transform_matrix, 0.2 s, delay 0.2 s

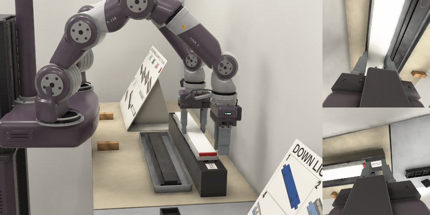R 499 -267 977, 0 0 -100, 8 -100 0, 32. L 452 -9 951, 0 0 -100, -100 -8 0, 49. Base. Camera 266 -1568 1430, 5 97 -25, 100 -5 1
right matrix: 0.997 0.079 -0.004 0.499 0.079 -0.997 0.001 -0.267 -0.003 -0.001 -1.000 0.977; gripper: 0.032
left matrix: 0.076 -0.997 -0.003 0.452 -0.997 -0.076 0.004 -0.009 -0.004 0.002 -1.000 0.951; gripper: 0.049
base: 0.000 0.000 0.000

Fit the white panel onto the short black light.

right matrix: 0.997 0.079 -0.003 0.499 0.079 -0.997 0.001 -0.267 -0.003 -0.001 -1.000 0.977
left matrix: 0.076 -0.997 -0.003 0.453 -0.997 -0.076 0.004 -0.010 -0.004 0.002 -1.000 0.949; gripper: 0.039
